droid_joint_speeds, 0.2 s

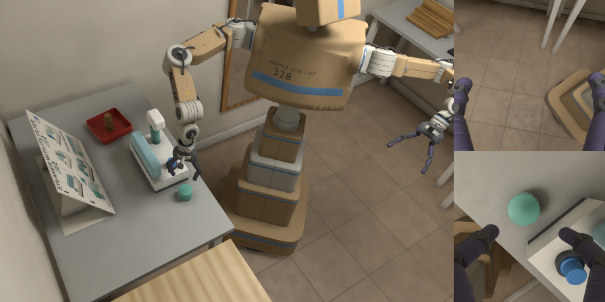R joints 95 35 -111 76 -68 2 -141, 484 -338 123, 12 -2 -99, 4 -100 2, 67, tips 0 -42 146, 0 41 147. L joints 116 120 -93 126 -74 22 163, 270 451 269, 53 -42 -73, -54 -84 9, 126, tips 0 75 146, 0 -74 147. Torso joints 561. Base. Camera 1315 -55 1320, -64 -10 -76, -24 97 7

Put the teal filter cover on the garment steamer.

[-0.19, -0.79, -0.61, -1.39, 0.16, 1.02, -0.73, 0.46, 0.000, 0.000, 0.000, 0.000, 0.000, 0.000, 0.00, 0.01, 0.04, 0.02, -0.02, 0.02, 0.01, 0.00, 0.000, 0.000, 0.000, 0.000, 0.000, 0.000, -0.006, 0.000, 0.000, 0.00]
